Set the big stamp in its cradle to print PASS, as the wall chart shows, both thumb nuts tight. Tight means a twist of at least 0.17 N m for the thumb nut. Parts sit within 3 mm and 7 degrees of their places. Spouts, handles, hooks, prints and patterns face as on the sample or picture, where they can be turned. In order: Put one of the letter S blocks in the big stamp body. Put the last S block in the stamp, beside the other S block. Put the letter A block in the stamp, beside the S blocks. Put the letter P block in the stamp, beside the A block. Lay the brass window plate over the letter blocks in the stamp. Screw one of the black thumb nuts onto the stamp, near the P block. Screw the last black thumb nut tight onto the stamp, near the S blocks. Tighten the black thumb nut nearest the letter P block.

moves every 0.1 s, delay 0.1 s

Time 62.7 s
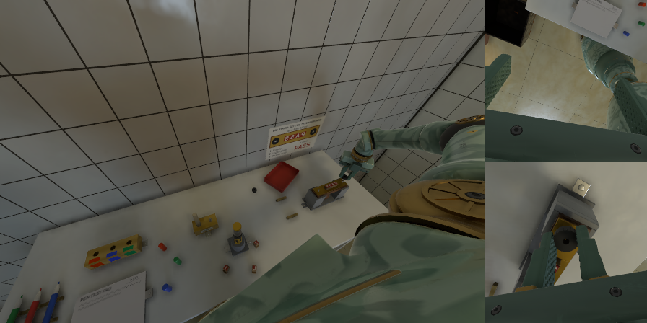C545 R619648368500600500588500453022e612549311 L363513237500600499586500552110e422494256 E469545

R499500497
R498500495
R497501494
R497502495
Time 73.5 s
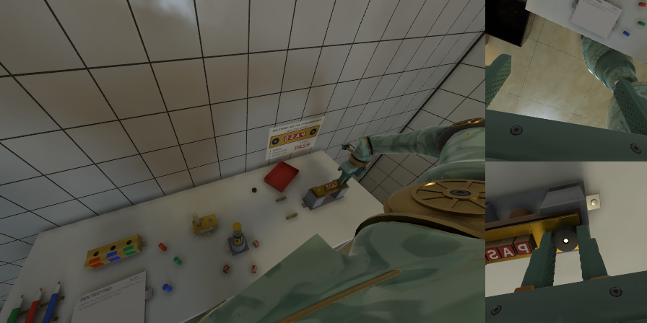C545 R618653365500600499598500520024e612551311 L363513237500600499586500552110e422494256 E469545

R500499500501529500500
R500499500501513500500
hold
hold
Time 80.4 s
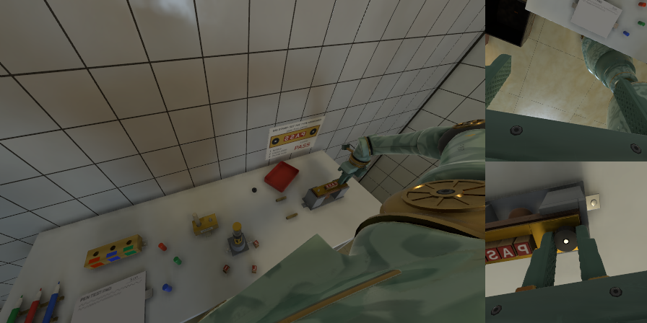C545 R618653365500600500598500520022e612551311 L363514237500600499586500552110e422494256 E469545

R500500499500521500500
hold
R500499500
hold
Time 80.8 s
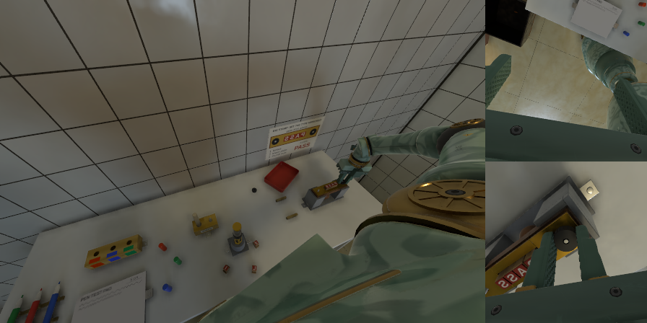C545 R617654365500600500600500494022e612551311 L363514237500600499586500552110e422494256 E469545

R500499500501500500511
hold
R500500500500500500500
hold
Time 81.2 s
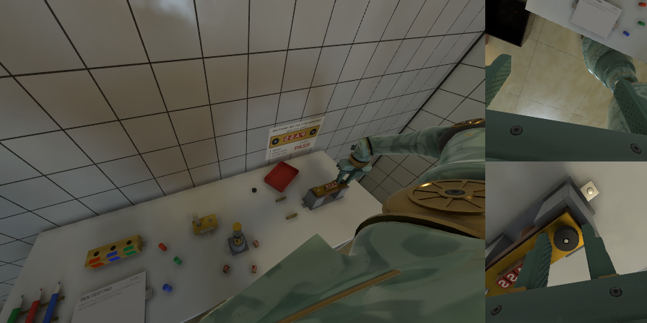C545 R617653365500600500600500494033e612551311 L363514237500600499586500552110e422494256 E469545

R500500500500498500500
R500499499500486500500
R500499499500471500500
R500499500501456500500
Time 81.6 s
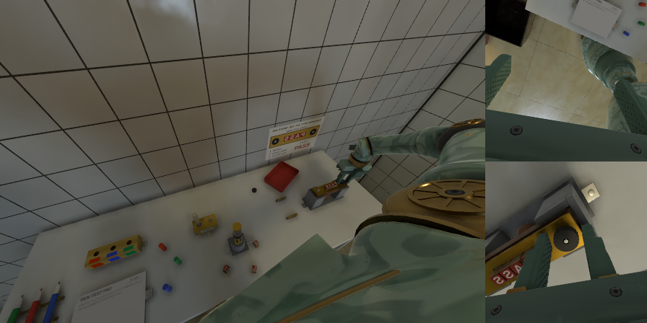C545 R617653365500600500599500516033e612551311 L363514237500600499586500552110e422494256 E469545

R500500500501446499500
R500500500500441499500
R500500500500440499500
R501500500501441500500
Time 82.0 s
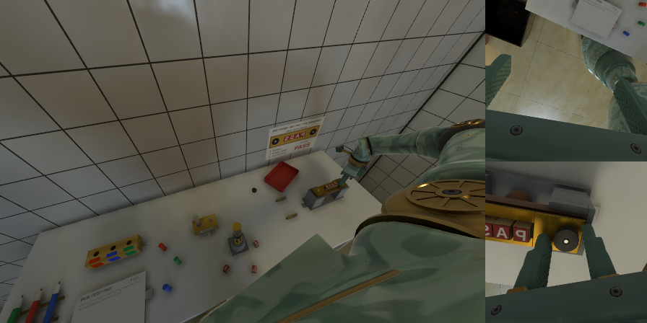C545 R617654365500600500554500584033e612551311 L363514237500600499586500552110e422494256 E469545

R500499499501440500500
R500499500501440499500
R500500500500440499500
R500500500500440499500
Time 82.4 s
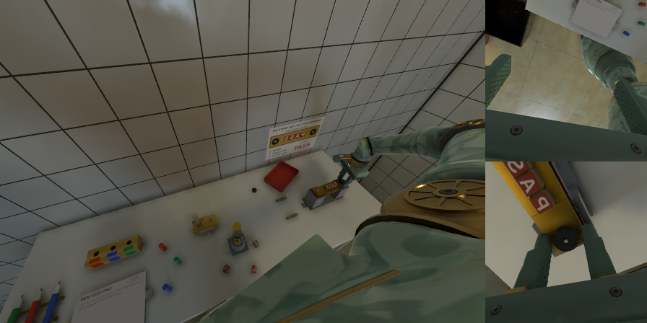C545 R617654365500600500469500595033e612551311 L363514237500600499586500552110e422494256 E469545

R500499500501441500500
R500499500501441500500
R501500500500440499500
R500500500500440499500
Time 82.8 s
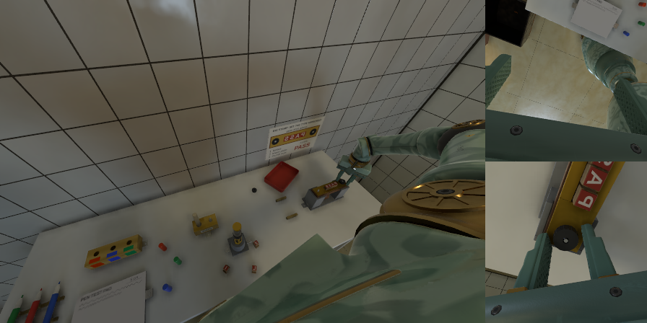C545 R618653365500600500407500536033e612551311 L363514237500600499586500552110e422494257 E469545

R499500500500440500500
R500499499501440500500
R500500499501440500500
R500499500501440500500
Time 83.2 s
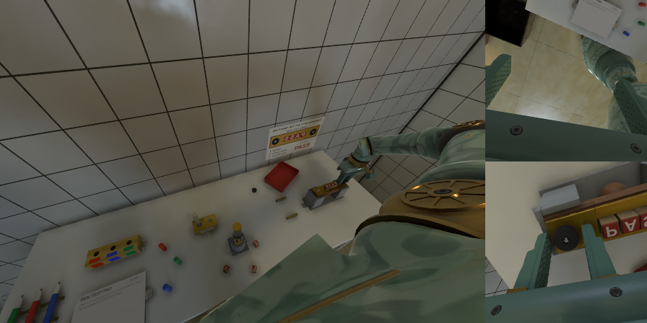C545 R617654365500600500414500450033e612551311 L363514237500600499586500552110e422494256 E469545

R500499500500441499500
R500500499500441499500
R499500499500440500500
R500500500501440500500
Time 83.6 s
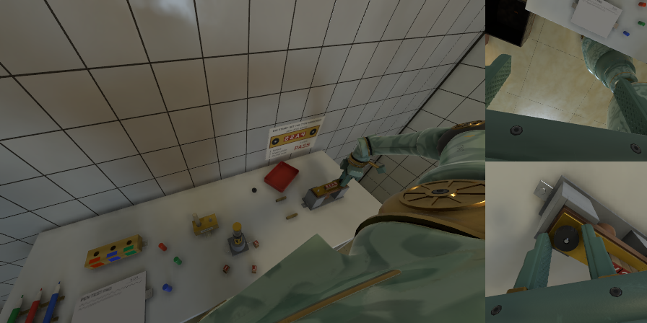C545 R617654365500600500484500401033e612552311 L363514237500600499586500552110e422494256 E469545

R500499500501440500500
R500499499500440499500
R500500499500442499500e499498502
R500500500500451500500
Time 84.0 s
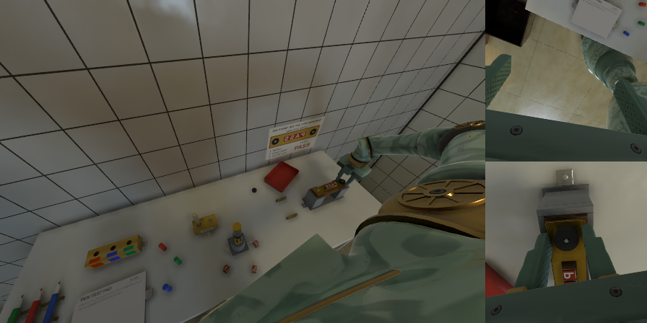C545 R617654365500600500566500425033e612551311 L363514237500600499586500552110e422494256 E469545

R500499501501463500467
R501500499500479500500
hold
hold
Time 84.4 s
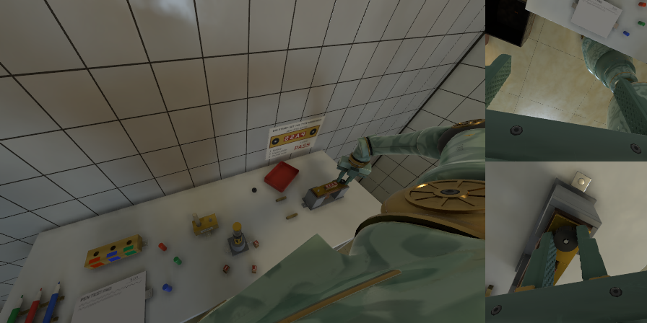C545 R617653365500600500588500453023e612551311 L363513237500600499586500552110e422494256 E469545

R500499500500503500500
R500499500500514500500
R500499500500529500500
R500499500500543500500
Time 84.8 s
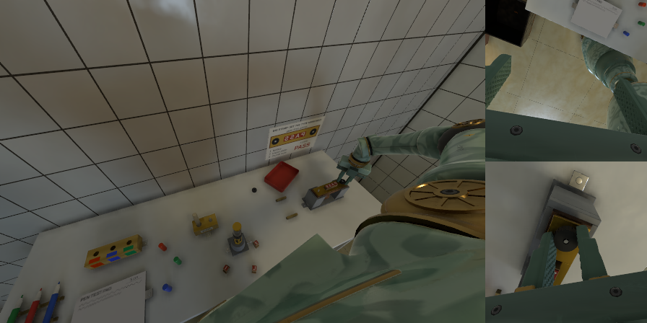C545 R617653365500600500576500435023e612551311 L363513237500600499586500552110e422494256 E469545

R500499500499554501500
R500499500499559501500
R500499500500560501500
R500500500500560501500
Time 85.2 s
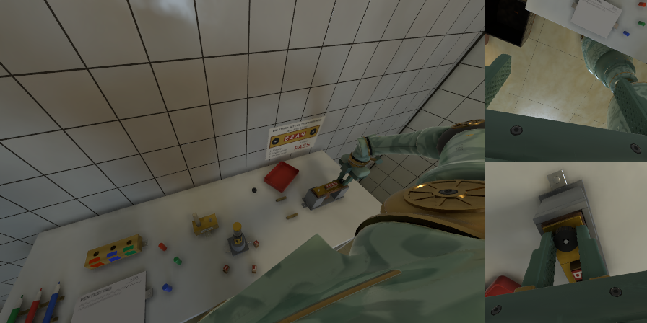C545 R618653365501600500503500400023e612551311 L363513237500600499586500552110e422494256 E469545

R500499500500560502500
R499499500500559502500
R500499500500559501500
R500499500500560501500
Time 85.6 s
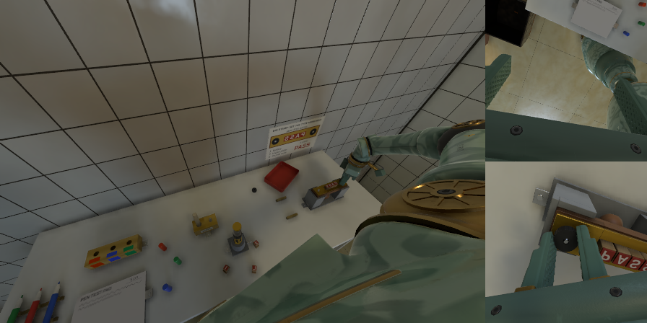C545 R618653365501600500424501435023e612551311 L363513237500600499586500552110e422494256 E469545

R500499500500560502500
R500499500500560502500
R500500500500560501500
R500500500500560501500
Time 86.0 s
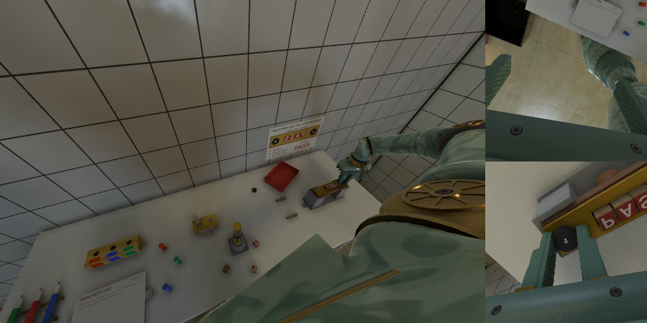C545 R618653365501600500402501518023e612551311 L363513237500600499586500552110e422494256 E469545

R500500500500560501500
R500500500500559502500
R500500500500560502500
R500500500500560501500
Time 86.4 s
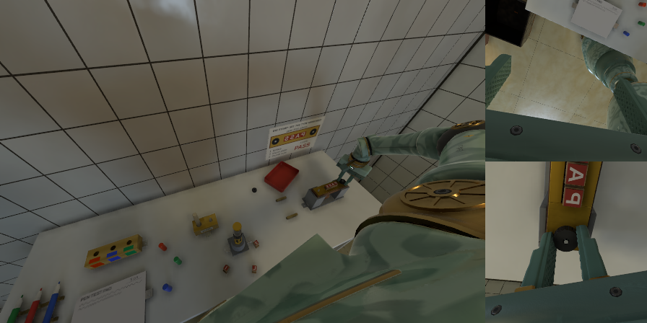C545 R618653365501600500453500588023e612552311 L363513237500600499586500552110e423494256 E469545

R500500500500560501500e499497502
R500500500500560501500
R500500500500559501500
R500500500500559501500
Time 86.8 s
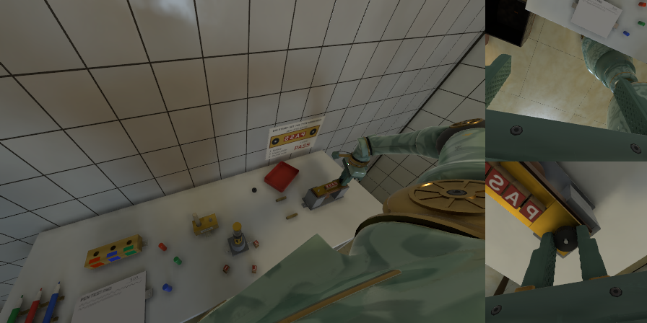C545 R618654365500600500539500592023e612551311 L363513237500600499586500552110e422494256 E469545

R500500500500559500500
R500500500500560500500
R500500500500559500500
R500499499500549500500
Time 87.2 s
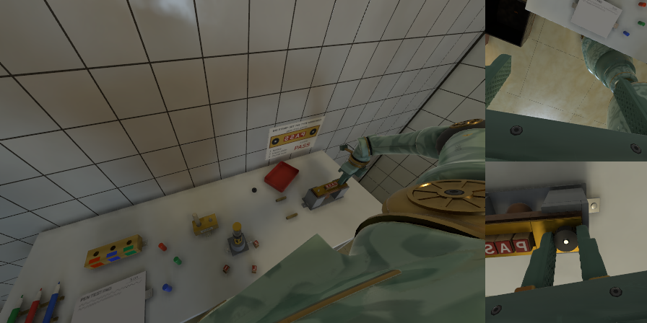C545 R618654365500600500596500529023e612551311 L363513237500600499586500552110e422494256 E469545

R500499499500537500500
R499499500501521500500
hold
hold
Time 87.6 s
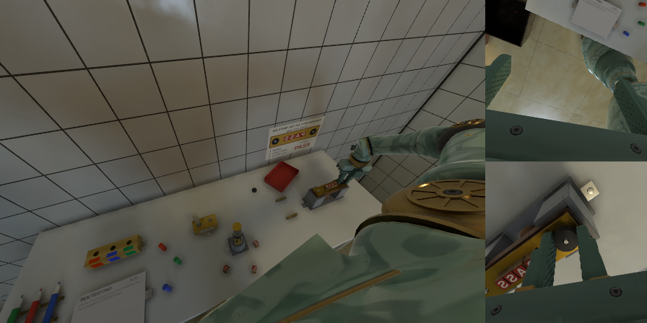C545 R617654365500600500600500494023e612551311 L363513237500600499586500552110e422494256 E469545

hold
R500500500500500499513
hold
hold
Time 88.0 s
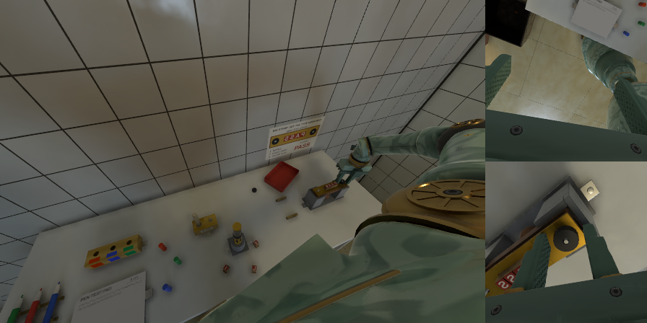C545 R617654365500600500600500494036e612551311 L363513237500600499586500552110e422494256 E469545

hold
R500494499
R500484499500499500500
R489480500500492500506
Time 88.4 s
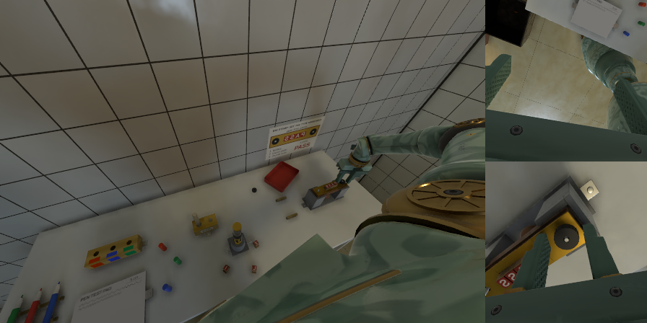C545 R617651365501600500600499494036e613549310 L363513237500600499586500552110e422494256 E469545

R468484501500482500500
R451489502500473500500
R440491504500467500500
R436493504500464500500
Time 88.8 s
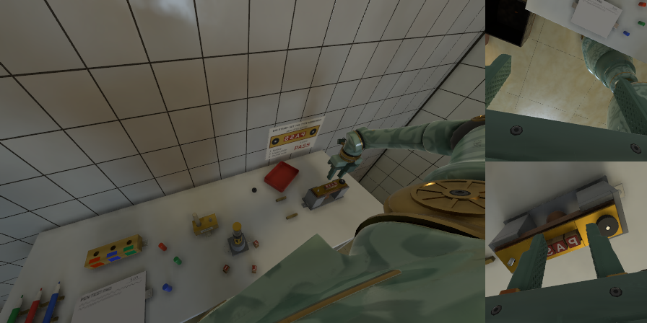C545 R599645366500600500595500531042e613547310 L363513237500600499586500552110e422494256 E469545

R434495503500463500500
R435498503500463500500
R435502503500463500500e477513522
R436509504500464500500e471514525
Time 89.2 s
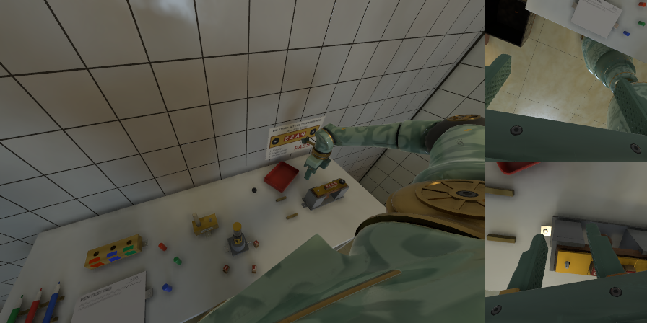C545 R570645368500600500564500576042e606552317 L363513237500600499586500552110e422494256 E469545

R436515503500464500500e465517527
R438521503500465500500
R440525503501466500500
R441527503501467500500
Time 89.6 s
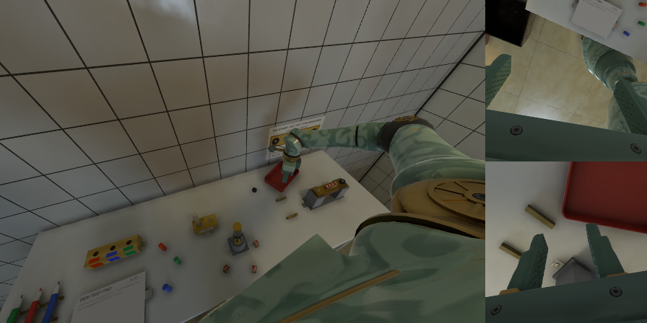C545 R543653369500600500517500599042e589560328 L363513237500600499586500552110e423494256 E469545

R442528503500467500500
R445527502500469500500
R451525502501473500500
R467523501501481500500
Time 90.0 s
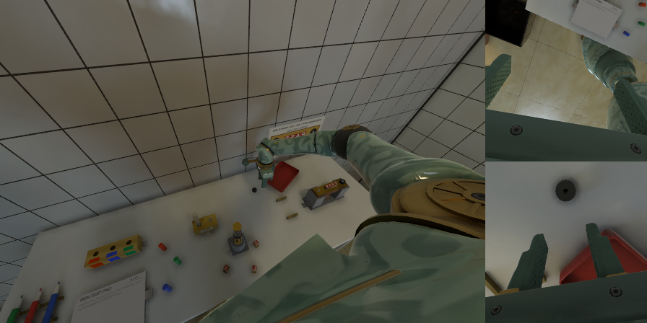C545 R520665370500600500471500596042e567570333 L363513237500600499586500552110e423494256 E469545

R486521500
R498515500
R501507500500500501500
hold
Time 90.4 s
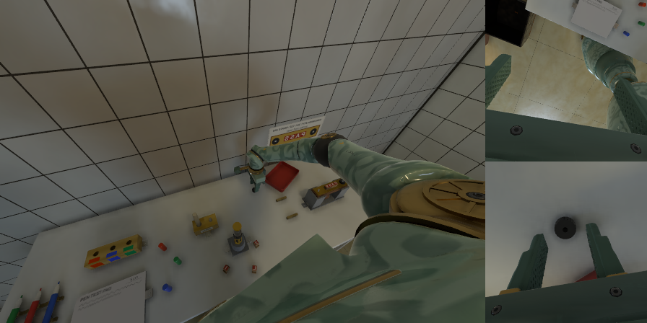C545 R516672370500600500464500593042e561574332 L363513237500600499586500552110e422494256 E469545

hold
R501505499
R502511499
R501513499
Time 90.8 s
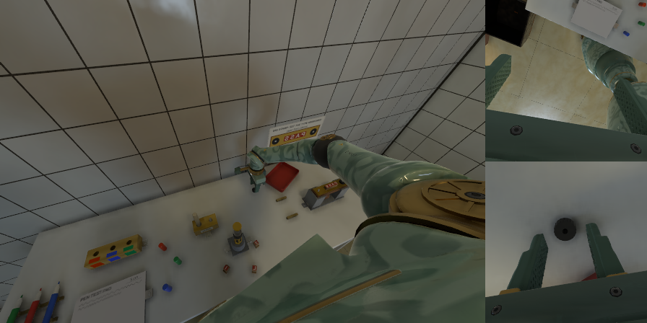C545 R516674370500600500464500593042e560576332 L363513237500600499586500552110e423494256 E469545

R500511499
R500509500
R500508500501500500460
R501505500501500500460
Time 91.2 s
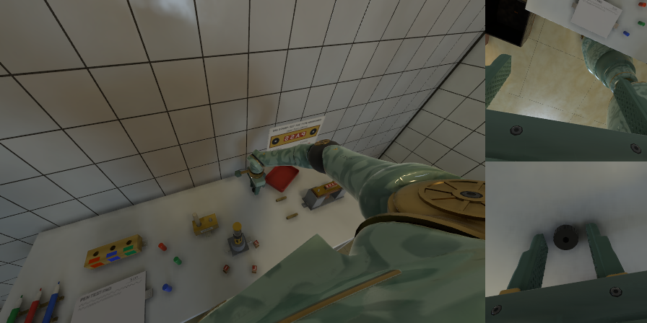C545 R516678370500600500464500593024e558579331 L363513237500600499586500552110e423494256 E469545

R501501500500500500476
hold
R500500500
R501492500
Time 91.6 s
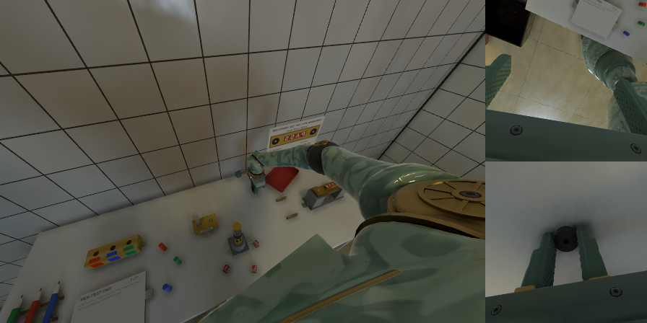C545 R516679370500600500464500593024e557579331 L363513237500600499586500552110e423494256 E469545

R502483499500498500500
R508475498500487500500
R514473496500474499500
R521476495500462499500
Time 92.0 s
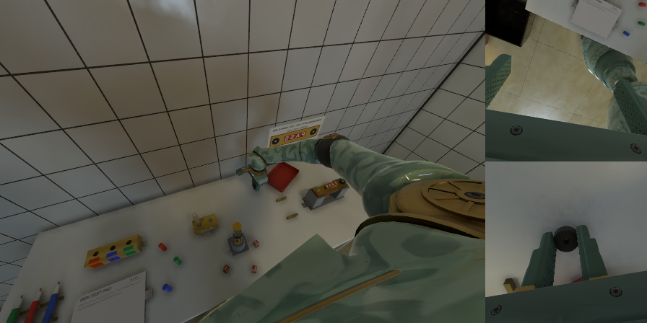C545 R520669370500600501446500584024e566572333 L363513237500600499586500552110e423494256 E469545

R524482495500455500500
R526485495500452500500
R526485494500451499500e523480499
R526484494500451499500e522479498
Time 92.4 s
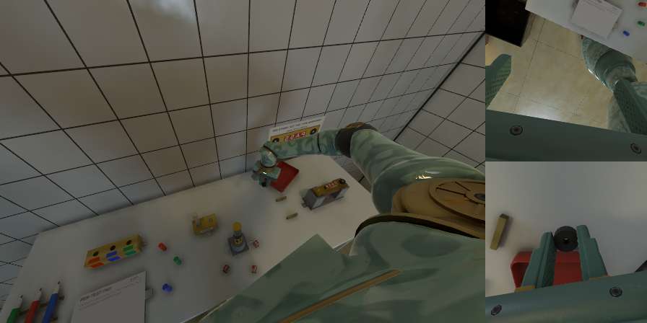C545 R530662367500600501405500530024e577564333 L363513237500600499586500552110e422494256 E469545

R526485494500451500500
R526486494500451500500
R527487494500451499500
R526487494500451499500
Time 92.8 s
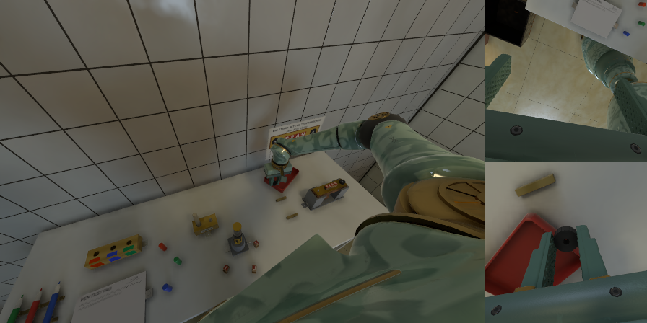C545 R541656365500600501409500459024e587557330 L363514237500600499586500552110e422494256 E469545

R526488494500451499500
R526490495500452499500
R526491495500451499500
R526491494500451499500
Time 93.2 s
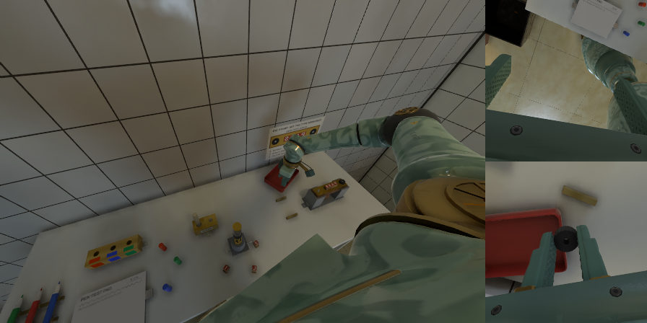C545 R552652363500600501459501409024e596552326 L363514237500600499586500552110e422494256 E469545

R526492494500451499500
R526493494499452500500
R526494494499451500500
R526495495500451499500
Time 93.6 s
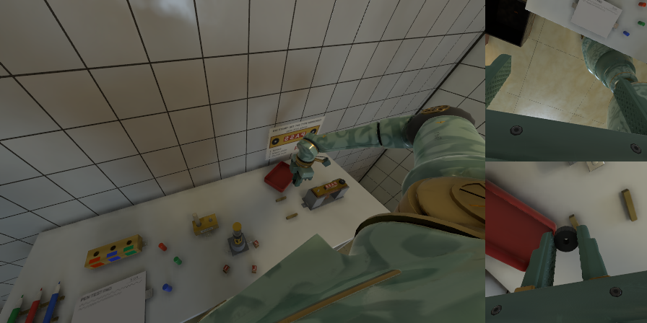C545 R564649360500600500530500405024e604549320 L363514237500600499586500552110e422494256 E469545

R526496495501451499500
R526496494500451499500
R526496494500451499500
R526496494500451500500
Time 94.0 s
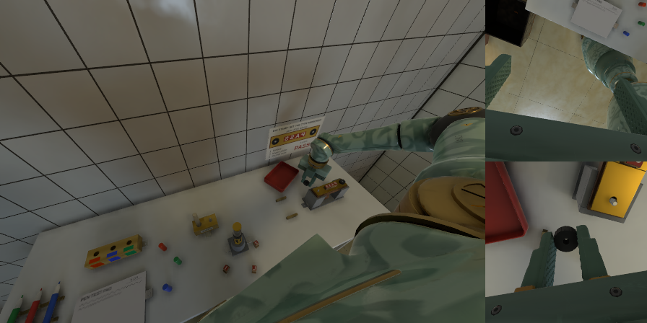C545 R575647358500600501586500449024e610547314 L363514237500600499586500552110e422494256 E469545

R526497494500452500500
R523497495500458499500
R518499496500466499500
R510504498500479499500
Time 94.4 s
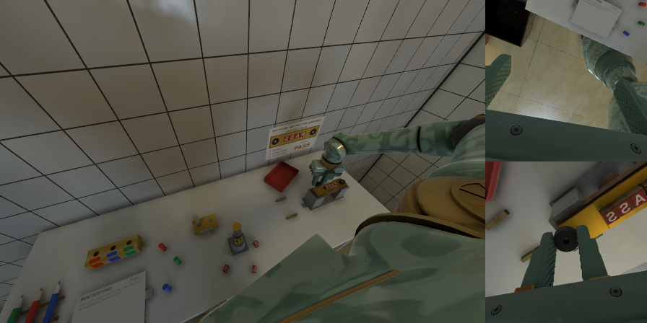C545 R584646356500600500600500508024e615546308 L363514237500600499586500552110e422494256 E469545

R504509499
R500507500500498500500
R500502500
hold
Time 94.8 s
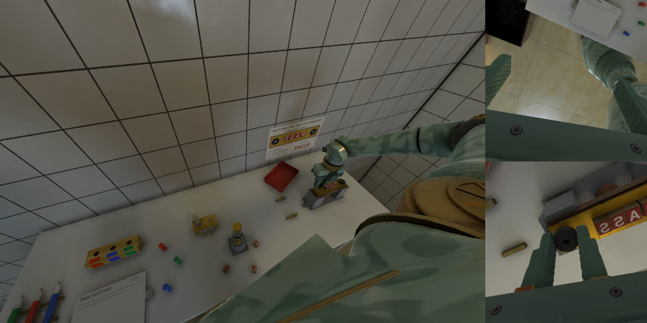C545 R585649356500600500599500516024e614546309 L363514237500600499586500552110e422494256 E469545

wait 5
R500500499
hold
hold
Re500501500
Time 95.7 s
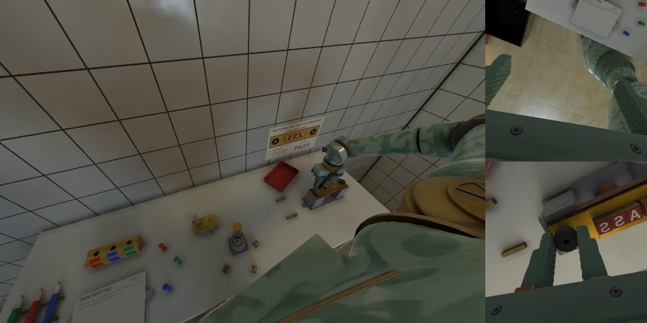C545 R585649356500600500599500516024e614546309 L363514237500600499586500552110e422494256 E469545

hold
Re500500500
Re500500500
Re500500500
Re500500500
Re500500500
Re500500500
Re500500500
Re500500500
R501500499e500500499
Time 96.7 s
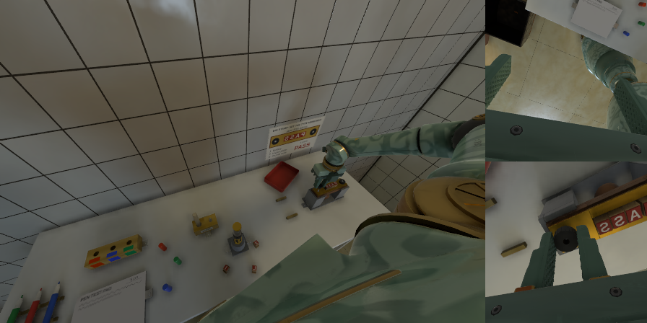C545 R585649356500600500599500516024e614546309 L363513237500600499586500552110e422494256 E469545

Re500500499
R500500498e500500499
R500500496e501499499
R500501494e502499498
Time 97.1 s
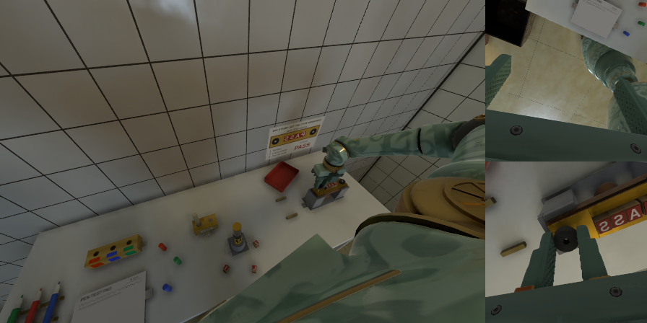C545 R586649355500600500599500516024e614546309 L363514237500600499586500552110e422494256 E469545

R500502494e502500498
R500503495e501500499
R500504497e499500500
R500504498e499501501
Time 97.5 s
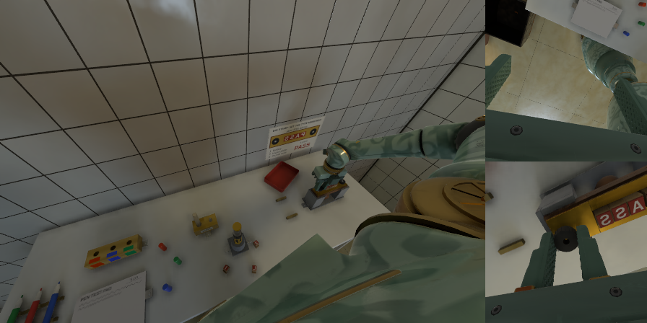C545 R586650353500600500599500516024e615546308 L363514237500600499586500552110e422494256 E469545

R500504499e498502502
R500504500e498502502
R500506500e498503503
R500508500e497503503
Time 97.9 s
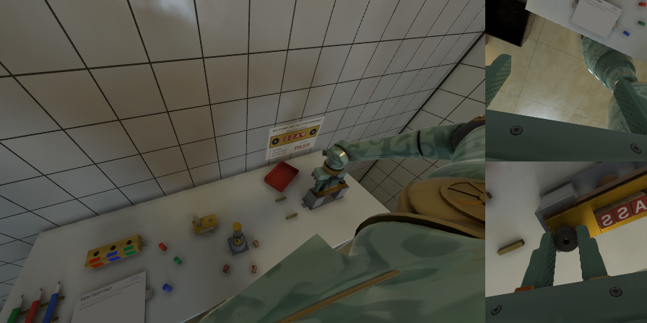C545 R586651353500600501599500515024e614546309 L363513237500600499586500552110e423494257 E469545

R500509500499502500500e497503503
R501510500499513501500e497503503
R501510500499527501500e497503503
R501510499499542500500e497503503
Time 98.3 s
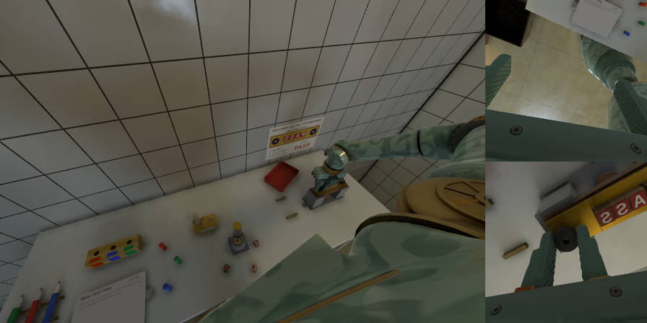C545 R586652353500600500600500496024e614547310 L363513237500600499586500552110e423494257 E469545

R500505500499554500500e498502501
R500502499500559501500e499501500
R501502499500560501500e499501500
R500502499500560501500e500501500
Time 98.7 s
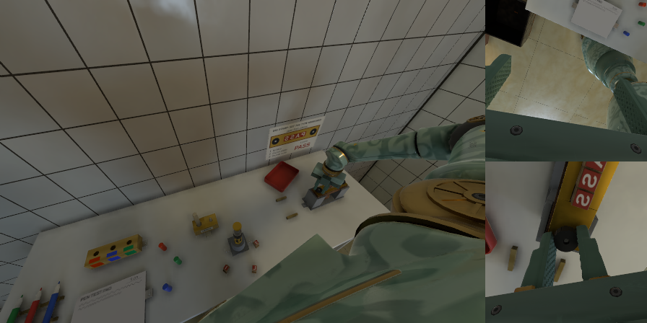C545 R586653353500600500564500423024e614547310 L363513237500600499586500552110e423494256 E469545

R500502499500560501500e500501500
R500502499500560501500e500501500
R500502499500560501500e500501500
R500502499500561501500e500500500
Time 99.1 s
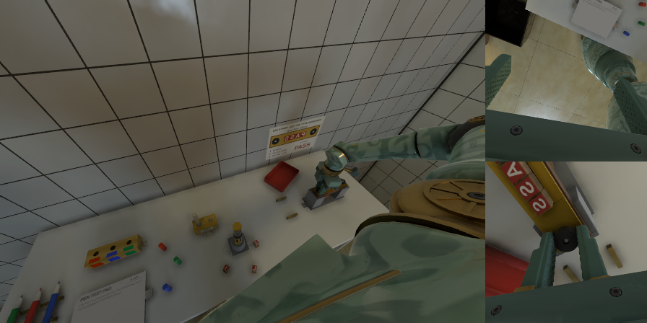C545 R586652353501600500481500402024e614547309 L363513237500600499586500552110e423494256 E469545

R500502499500560501500e500500500
R500502499500560501500e500500500
R500502499500560501500e500500499
R500502499500561501500e500500499
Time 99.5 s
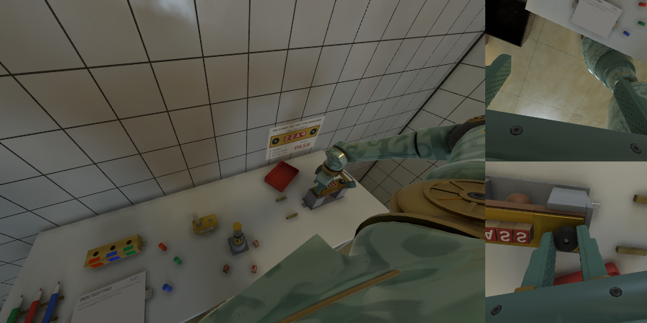C545 R586652353501600500412501453024e614547309 L363513237500600499586500552110e423494256 E469545

R500502499501560501500e500500499
R500502499501560501500e500500499
R501502499500560501500e500501500
R501502500500561501500e500501500
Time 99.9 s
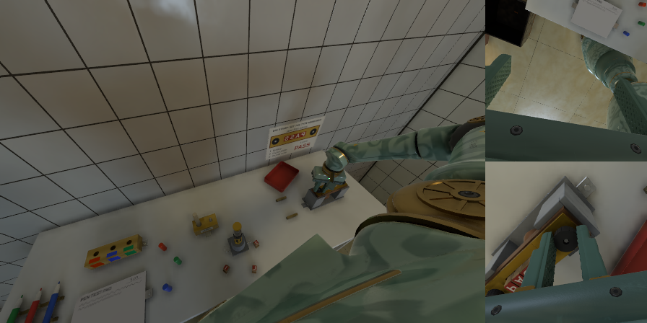C545 R586653353500600500408500539024e614547309 L363513237500600499586500552110e423494256 E469545

R501502500500560501500e500501500
R501502500500560501500e499501500
R501502500500560500500e499501500
R501502500500561500500e500501500
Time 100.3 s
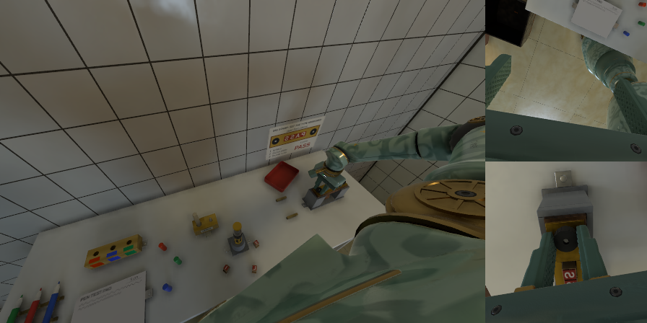C545 R586653353500600500472500596024e614547309 L363513237500600499586500552110e423494256 E469545

R501502499500560500500e500501500
R501502499500560500500e500501500
R501502499500560500500e510531477 Le500500500
R501502499500551500500e513562457
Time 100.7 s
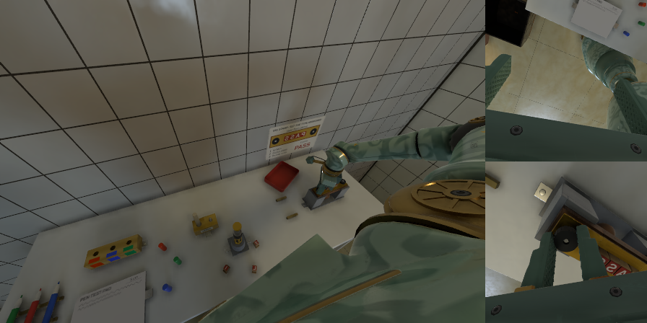C545 R585652353501600499546500589024e614548309 L363513237500600499586500552110e422494256 E469545

R502502499501554501500
R504502497502555504500
hold
R494499502500501500500 B500500499
